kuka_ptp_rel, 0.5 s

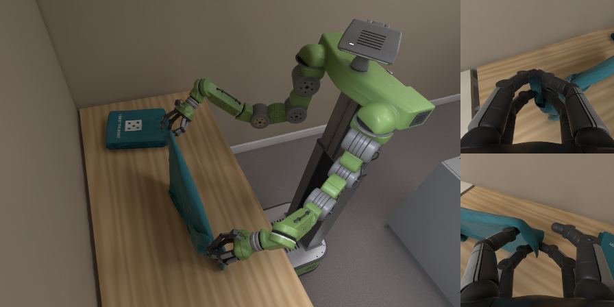R joints 24 1 56 66 69 -98 80, 672 -293 1119, 75 34 -57, 41 -91 0, 46, tips 18 -31 147, 18 31 147, -18 8 145, -18 -9 145. L joints 25 2 58 62 69 -98 78, 675 303 1120, 74 -34 -58, -43 -90 -1, 0, tips 18 3 146, 18 -6 148, -18 -5 147, -18 11 148. Torso joints 770. Base. Camera 867 707 2100, -31 -60 -74, -92 37 8

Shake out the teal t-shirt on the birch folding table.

R: PTP_REL {A1 0.13, A2 0.08, A3 -0.04, A4 -0.08, A5 0.11, A6 -0.06, A7 -0.08}
R: GRIP(46.2)
R: SET_ring({ring_x 0.0, ring_y 1.2, ring_z -0.9})
